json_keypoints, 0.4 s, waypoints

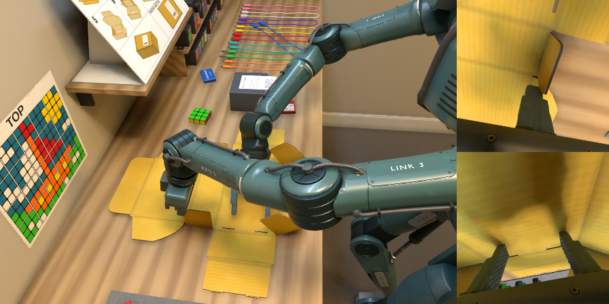R 474 57 798, 0 58 -82, -100 0 0, 70. L 630 103 836, 16 -1 -99, -1 100 -1, 0. Base. Camera 379 624 1553, 17 -70 -69, -98 -18 -6
{"right": {"points": [474.1, -12.0, 896.3, 519.4, 57.2, 798.3, 429.0, 57.3, 798.2]}, "left": {"points": [611.4, 104.0, 954.6, 630.3, 112.9, 836.0, 630.4, 92.9, 836.2]}, "base": [0.0, 0.0, 0.000]}

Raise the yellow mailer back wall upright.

{"right": {"points": [472.9, -10.3, 885.6, 518.0, 57.9, 786.8, 427.6, 58.2, 787.1]}, "left": {"points": [582.6, 102.6, 970.6, 600.3, 112.3, 851.9, 600.4, 92.0, 852.0]}, "base": [-0.8, -0.1, 0.000]}
